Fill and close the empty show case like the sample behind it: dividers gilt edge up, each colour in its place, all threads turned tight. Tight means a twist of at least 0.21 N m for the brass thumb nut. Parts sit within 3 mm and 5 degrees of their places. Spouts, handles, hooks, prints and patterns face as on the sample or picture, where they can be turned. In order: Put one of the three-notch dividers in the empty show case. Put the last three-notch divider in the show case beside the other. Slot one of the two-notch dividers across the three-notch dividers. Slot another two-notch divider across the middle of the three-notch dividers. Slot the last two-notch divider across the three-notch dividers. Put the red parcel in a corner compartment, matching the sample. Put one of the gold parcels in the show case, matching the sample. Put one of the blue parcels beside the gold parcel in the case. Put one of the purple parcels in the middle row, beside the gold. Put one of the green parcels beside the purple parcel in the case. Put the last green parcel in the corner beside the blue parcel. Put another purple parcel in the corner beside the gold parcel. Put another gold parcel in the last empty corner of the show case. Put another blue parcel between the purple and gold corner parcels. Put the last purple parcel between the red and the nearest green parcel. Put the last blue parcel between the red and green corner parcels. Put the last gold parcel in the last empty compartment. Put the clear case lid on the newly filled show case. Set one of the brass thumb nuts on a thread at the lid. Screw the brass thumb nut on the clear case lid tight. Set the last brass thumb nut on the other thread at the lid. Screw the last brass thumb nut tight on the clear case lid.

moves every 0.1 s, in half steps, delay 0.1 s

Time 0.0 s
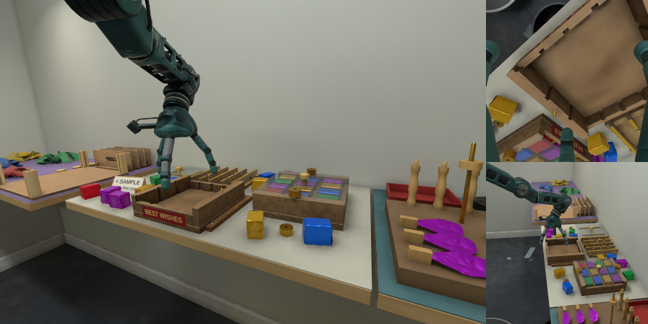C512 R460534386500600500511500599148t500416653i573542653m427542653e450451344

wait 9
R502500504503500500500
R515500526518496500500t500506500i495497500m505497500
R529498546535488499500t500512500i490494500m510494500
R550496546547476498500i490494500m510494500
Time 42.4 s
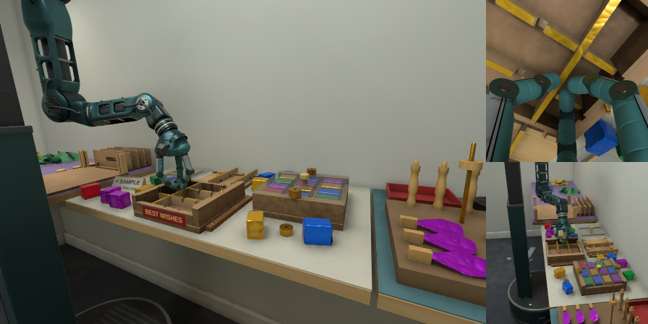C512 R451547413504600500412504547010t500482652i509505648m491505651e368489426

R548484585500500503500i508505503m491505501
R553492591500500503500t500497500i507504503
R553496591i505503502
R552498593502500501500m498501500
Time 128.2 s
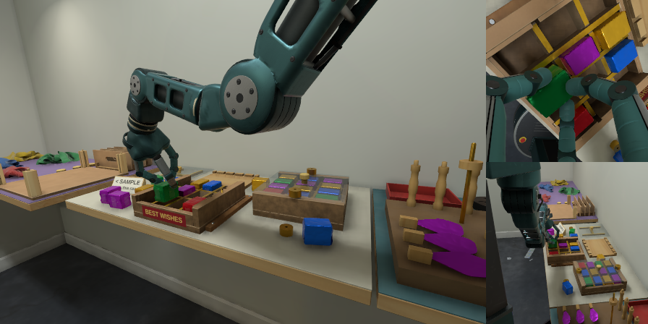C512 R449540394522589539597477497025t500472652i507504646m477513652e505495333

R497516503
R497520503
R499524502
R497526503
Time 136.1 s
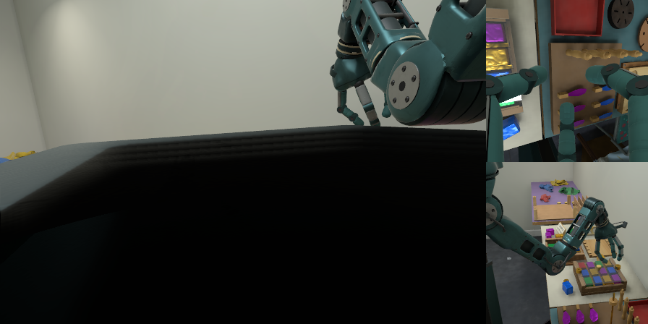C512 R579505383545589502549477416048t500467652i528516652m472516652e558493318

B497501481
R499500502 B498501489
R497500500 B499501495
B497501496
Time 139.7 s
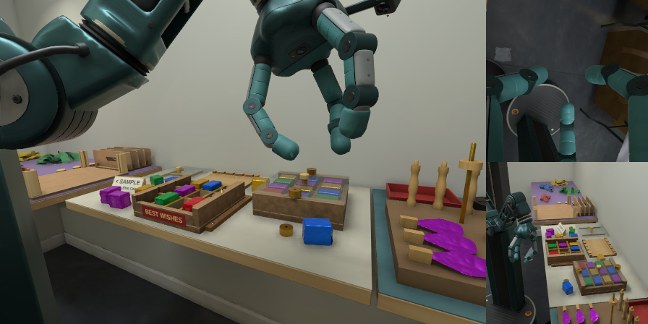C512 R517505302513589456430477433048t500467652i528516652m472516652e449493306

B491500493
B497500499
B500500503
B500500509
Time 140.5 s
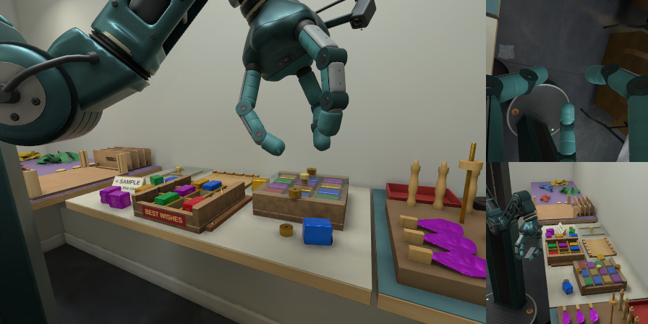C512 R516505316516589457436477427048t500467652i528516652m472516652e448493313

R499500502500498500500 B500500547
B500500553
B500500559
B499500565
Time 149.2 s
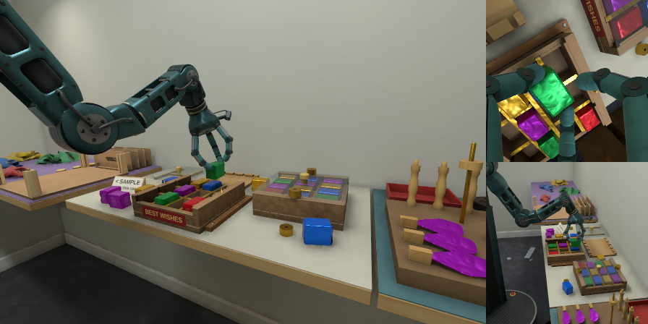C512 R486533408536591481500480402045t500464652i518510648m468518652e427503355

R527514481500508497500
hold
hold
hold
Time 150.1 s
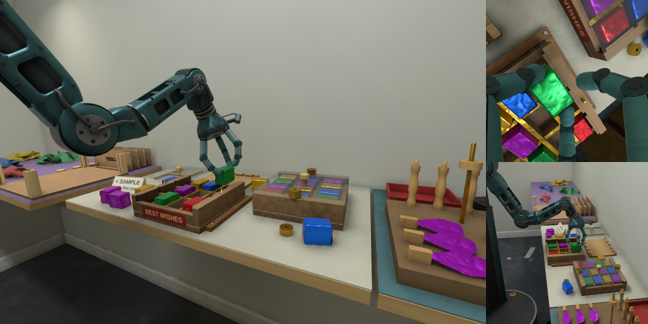C512 R488535407537591481500480402045t500464652i518510648m468518652e427503354

R498520499
R500526500
R500528500
R500526500
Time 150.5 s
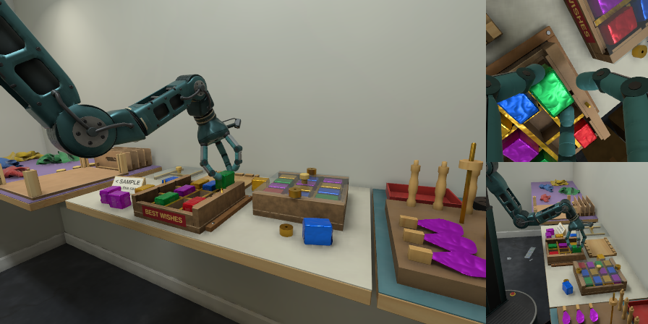C512 R488540407537591481500479402045t500464652i518510648m468518652e426504353

R500526500
R500524500
R500522500
R500516500
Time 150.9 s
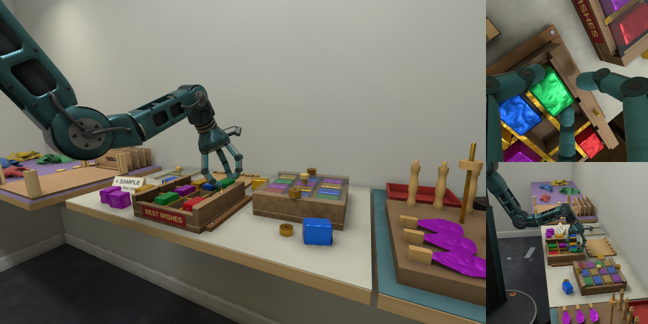C512 R488545407537591481500479402045t500464652i518510648m468518652e426505352

R500508500
hold
hold
R498500499t500509498m511494497
Rt500503499m504498499
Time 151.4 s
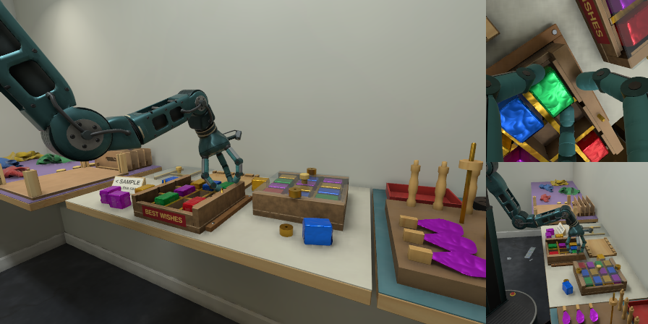C512 R488547407537591481500480402045t500464652i518510648m468518652e425505352

R500500500t500499500m499500500
Rt500499500i501501500m499501500
Rt500498500i502501500m499501500
Rt500498500i503502500m498501500
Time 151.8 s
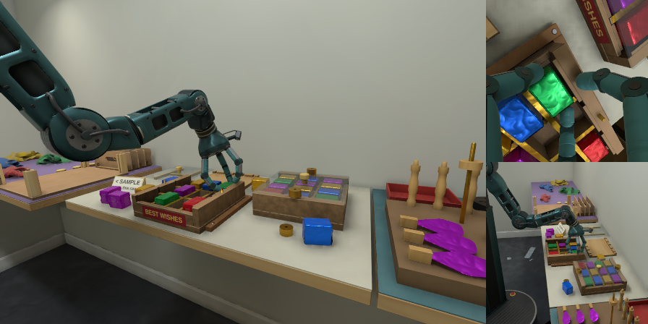C512 R488547407537591481500480402050t500461652i519511648m466520652e425505352

Rt500495500i508504502m496502500
Ri513508503m496502500
Rt500498500i513508504m498501500
Ri510506503m501500500
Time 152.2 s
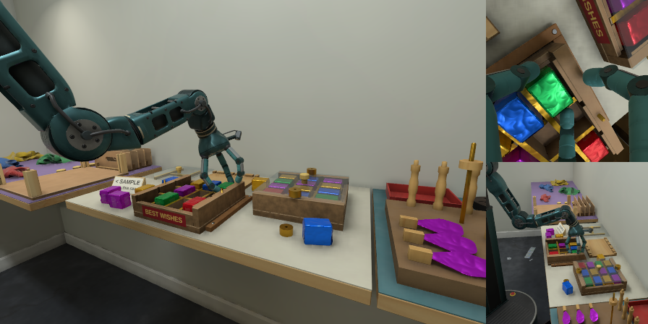C512 R488547407537591481500480402063t500457652i529517650m463521652e425505352

R501498498t500501500i506504502
R501484498
R497466500500496497500
R489444501503482479500i501501500
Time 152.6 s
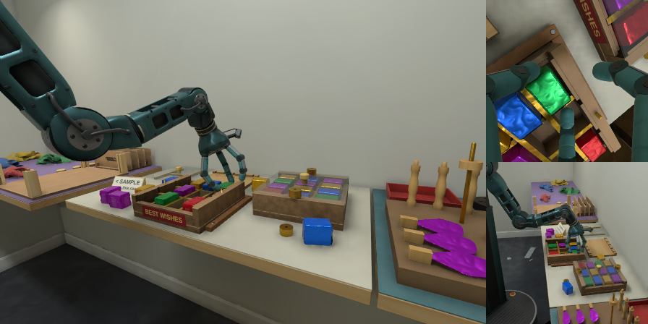C512 R488544407538591482501480402066t500458652i535520652m464521652e426505352

R477430502504466459500t500497500i503502500m498501500
R460432503501454448500m497502500
R448444502496448444500i503502500
R441458504490446444500
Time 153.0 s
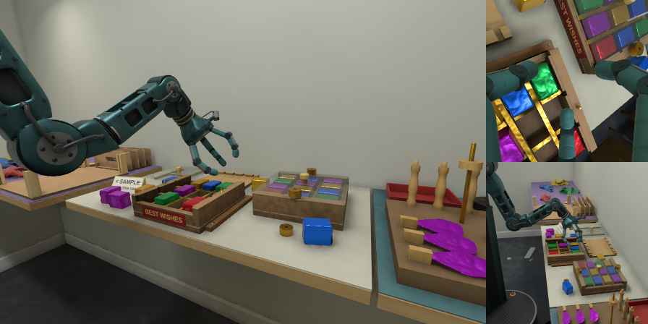C512 R481529408570572500524476406071t500456652i538522652m462522652e413511342

R439470506485446444500
R438482507482446445500
R439488506479446445500
R442492505478448446500
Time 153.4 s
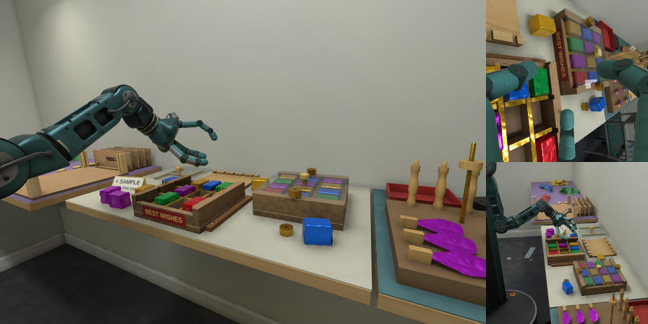C512 R467523411589536529545446428073t500455652i539522652m461522652e402515325

R442494505478450446500
R445498505476450445500
R447500507475450446500
R448502505475450446500
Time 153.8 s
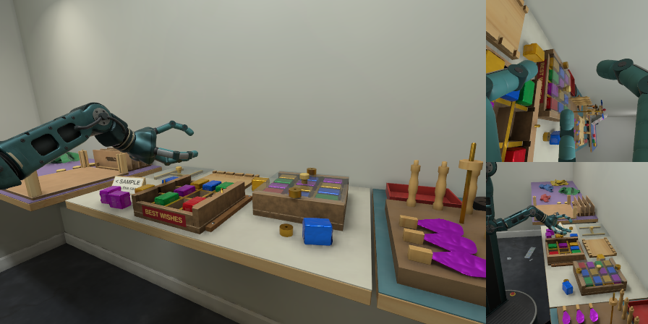C512 R455522413581508558539418457073t500455652i539522652m461522652e397514311

R449502506475450446500
R451502505475450446500
R451502505473450445500
R452502506475450444500
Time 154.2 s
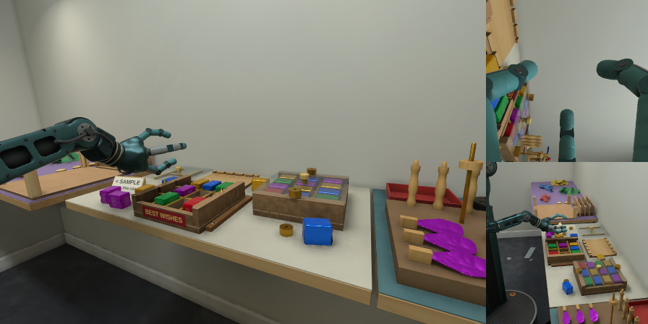C512 R445522414559495581516403482073t500455652i539522652m461522652e394512302

R454502507476450445500
R451500508476450445500
R451498508475450444500
R452498509475448444500
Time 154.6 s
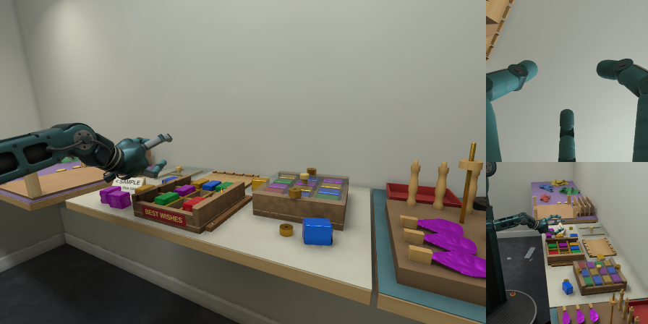C512 R432522417517496598473404500073t500455652i539522652m461522652e391511299

R452498509478448443500
R452498509479448445500
R450498509479448445500
R448500511479448445500
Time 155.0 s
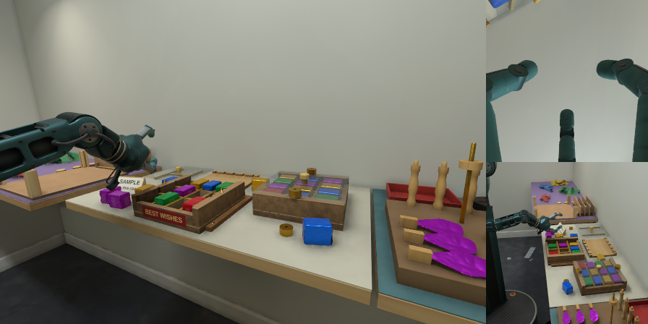C512 R420522419480512597437423497073t500455652i539522652m461522652e391512303

R447500512479448445500
R447502512478448446500
R447504512478446446500
R444508512478444449500
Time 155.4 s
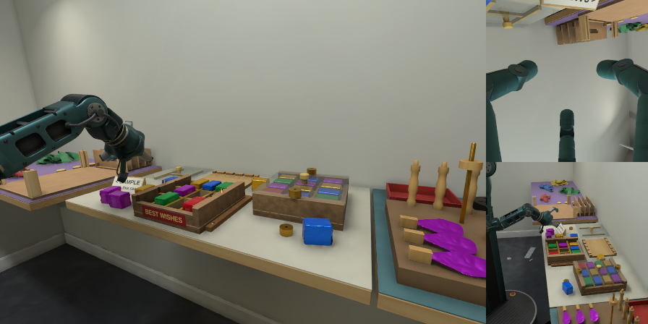C512 R409523420457537583417447481073t500455652i539522652m461522652e396514312

R444510512478444449500
R443516514477444451500
R442524515475444452500
R443536514470444455500
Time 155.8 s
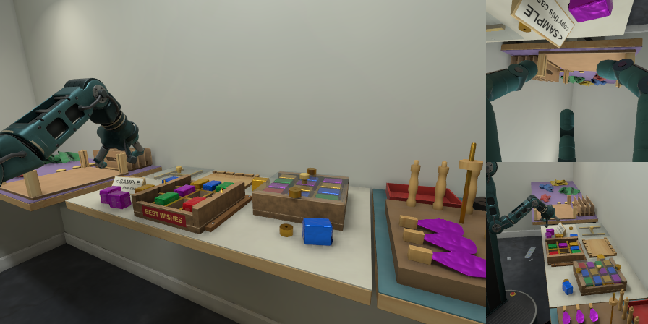C512 R395528423448571548418475448073t500455652i539522652m461522652e401514326

R448546514467446458500
R464552511466454465500
R479554506469464475500
R490534502481480486500
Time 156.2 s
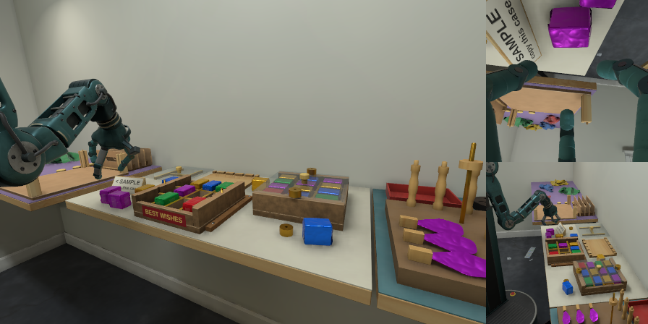C512 R388540424457589513432478430073t500455652i539522652m461522652e401512343

hold
R501500498
hold
hold
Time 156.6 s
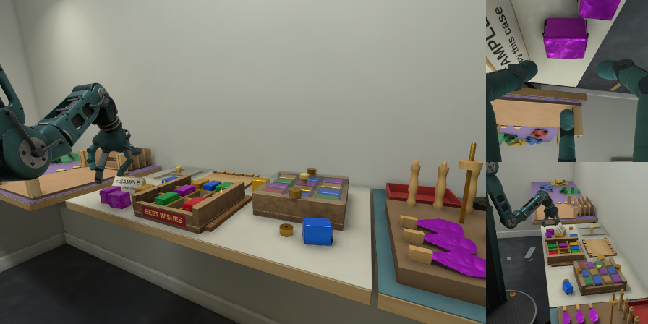C512 R388540424458590512433478429073t500455652i539522652m461522652e400512344

hold
hold
R502502501
hold
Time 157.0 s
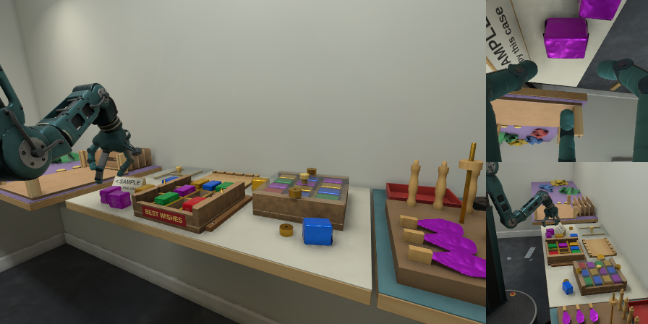C512 R388541424458590512433478429073t500455652i539522652m461522652e400512344

hold
hold
R492520503
R485540505498502499500
R490542502
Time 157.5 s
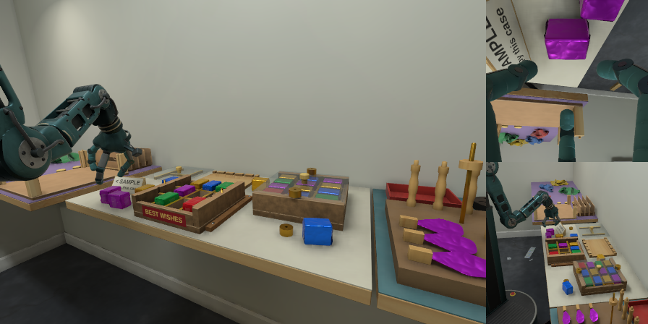C512 R387544424458590512433478430073t500455652i539522652m461522652e400512343

R497530500t500502500i498499500m502499500
R500522500t500503500i496498500m504498500
R500520500t500502500i498499500m502499500
R500512500t500503500i496498500m504498500
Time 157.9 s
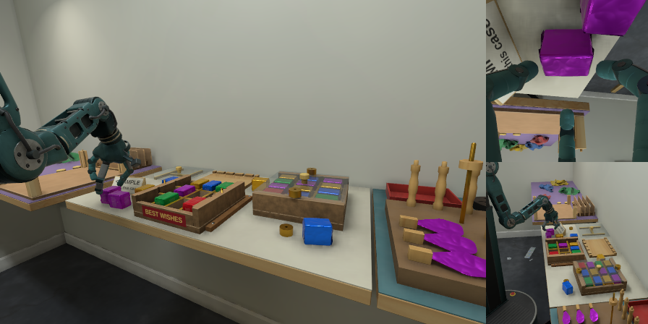C512 R386551425458590512432478430068t500458652i536521652m463521652e400512342

Rt500500501i501500500m500500501
Rt500499500
Rt500503500i498499500m502499500
Rt500506500i496498500m505497500
Rt500505500
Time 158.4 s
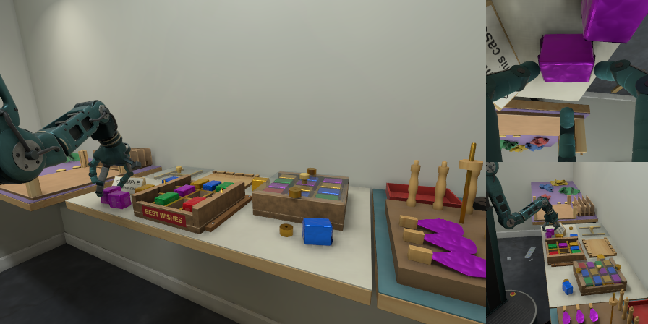C512 R386551425458590512432478430063t500461653i535520652m466520653e400512341

Rt500505500i496498500m505497500
Rt500502500i499499500m502499500
Rt500506498i493496498m506497498
Rt500510497i488493496m510494496
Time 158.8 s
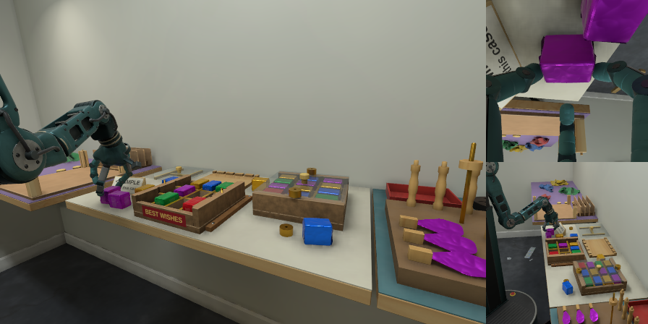C512 R386551425458590512432478430055t500464653i533519652m471516652e400512341

Rt500512496i485491495m513493495
R500498500
R500486500t500512497i484491496
R503470500
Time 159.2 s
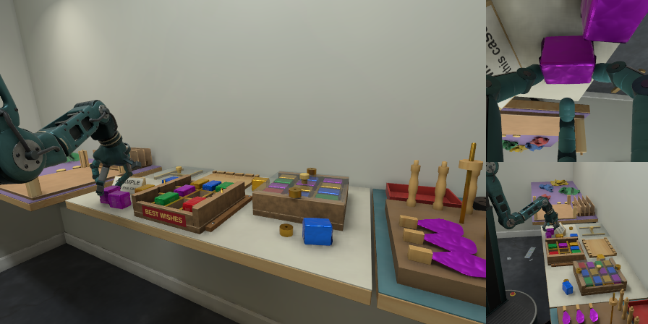C512 R386549425458590512432478430046t500465652i532519652m482510648e400512342

R511446502500502500500
R524426503500504500500
R550424504500506500500
R574432503498508499500
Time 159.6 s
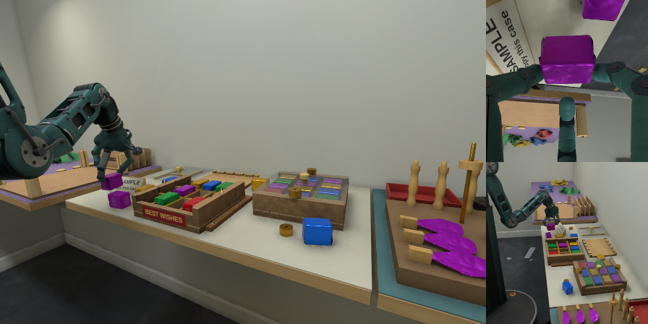C512 R394535425459590514429478433045t500464652i532519653m483510648e401511347

R591450505498510499500i486492495m500500501
R601468506498510499500
R607484505498510499500
R608492507500510497500t500511497i486493496m499500500
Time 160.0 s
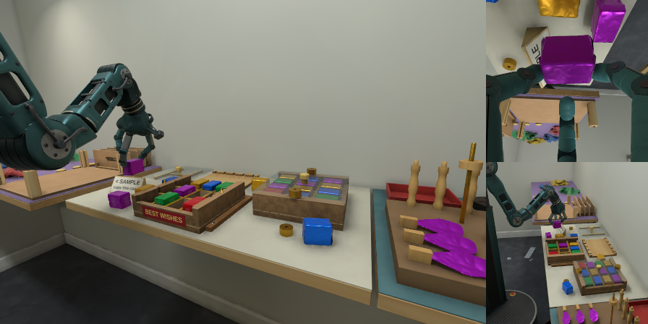C512 R416528426461591516424478439045t500465652i532519652m482510649e409508353

R608498507500510497500t500510497i487493496
R608504507498510499500i487493496m499501500
R607510505500508500500i487493496
R601516506501508498500
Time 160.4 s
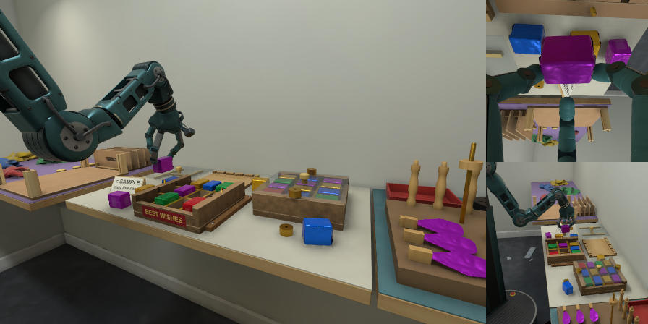C512 R437529428462591518421478443046t500464652i532519652m482511648e418505356

R578524504t500511497i486492496
R553530503500504497500
R526520501m501499500
hold
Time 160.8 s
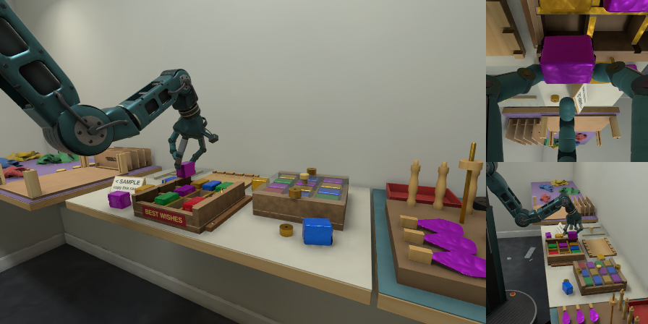C512 R450534428463591519419479446046t500464652i532519652m481511649e423504357

hold
hold
hold
Rt500510497i486493496m499501500
hold
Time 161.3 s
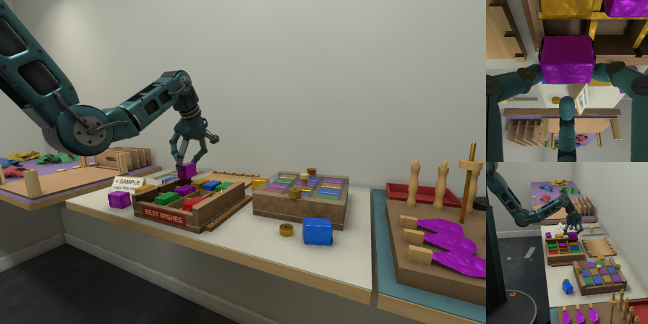C512 R450534428464591519419479446046t500464652i532519652m481511649e423504357

R500498500
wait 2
Rt500511497i485492495m501500500
hold
R501500498503502505500
R507500498508502518500
R508500497507502519500
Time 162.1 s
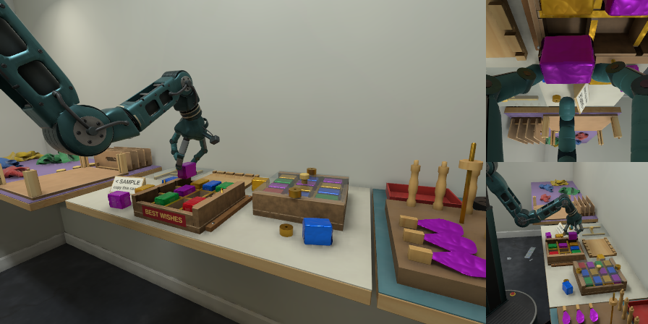C512 R450534428459588522419476446046t500464652i532519652m482510648e424504356

R507498498505500510500i486493496
hold
hold
hold
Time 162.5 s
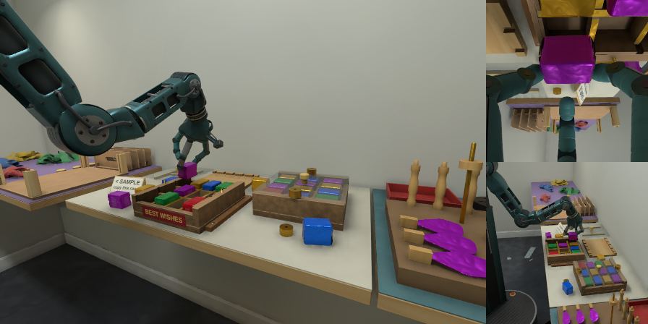C512 R451534428455586524421474445046t500464652i532519652m482510648e426504355

hold
R500502500
R500506500
R498512499499500502500
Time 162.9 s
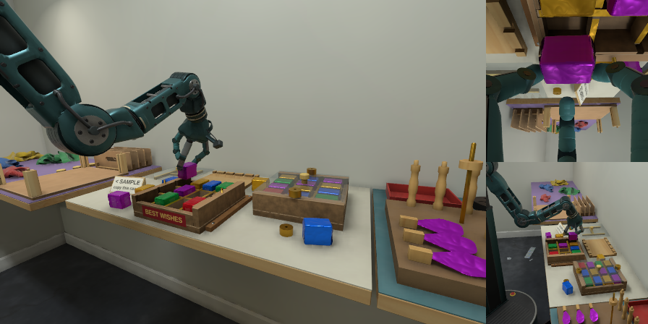C512 R451535428455586524420474445046t500464652i532519652m482510648e425504355

R498516499
R500520500
R500524500
R497532500
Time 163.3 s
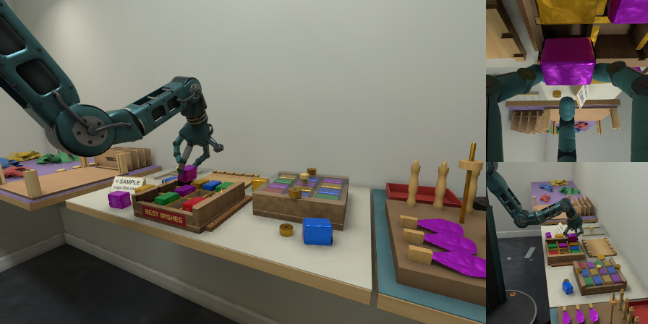C512 R451538428455586524420474446046t500465652i533519652m482510648e425504355

R493538502i485493496
R492538503i484493496
R490534505i484492495
R489528504i484492495
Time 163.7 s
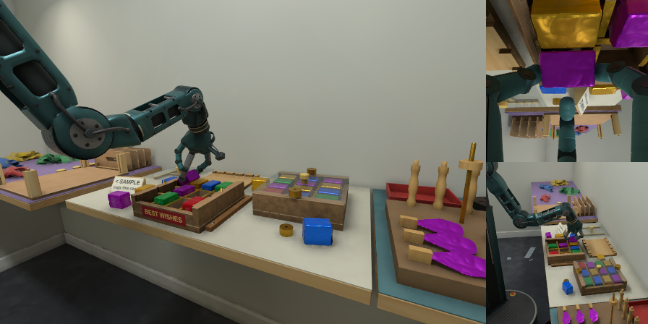C512 R452544428455586524420473446045t500465652i533519652m482510648e424505353

R489526504i484492496m501500500
R493522502i484492496
R495520503t500511497i484493496
Ri484493496
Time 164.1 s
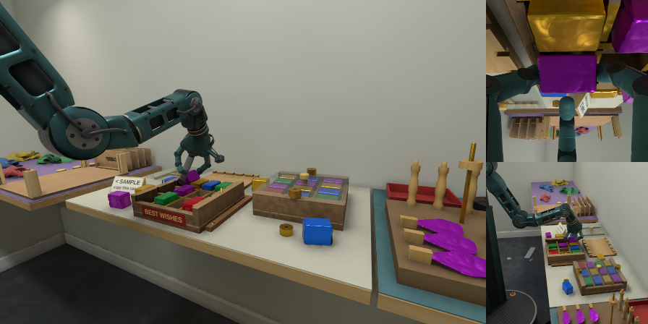C512 R451545428455586524420474445045t500465652i532519651m483510648e424505353

Ri484493496
R493514502i484493496
R493510502i484493496
R493504502i484493496
R493492502i484493496
